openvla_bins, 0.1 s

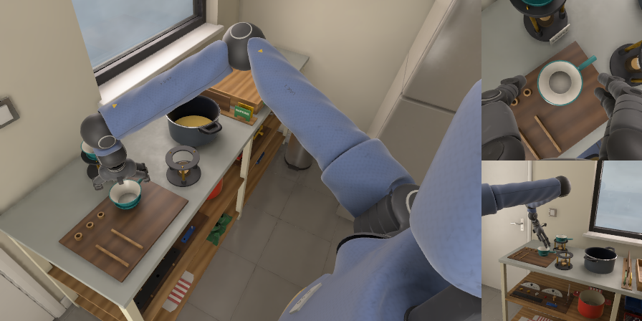R -421 75 1040, -24 36 90, 91 -23 34, 132, tips 0 -78 177, 15 76 178, -15 76 178. Base. Camera 1825, 8 -69 -72

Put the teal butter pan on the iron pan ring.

127 136 135 128 128 128 221 128 128 128 128 128 128 128 128 128 128 128 128
